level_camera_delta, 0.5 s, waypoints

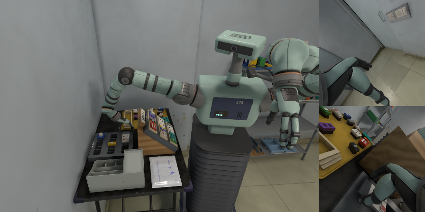R -213 722 1002, -1 100 -1, 100 1 9, 56, tips 13 4 104, 17 73 105, 3 72 105. L 301 280 388, 0 100 0, 12 0 99, 81, tips 13 10 103, 18 -89 104, 3 -90 105. Base. Camera 783, 0 47 88, 100 -1 0

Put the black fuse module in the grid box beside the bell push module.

R497492510499501499492t500508500i501494500m500494500 L500500500 B500500500
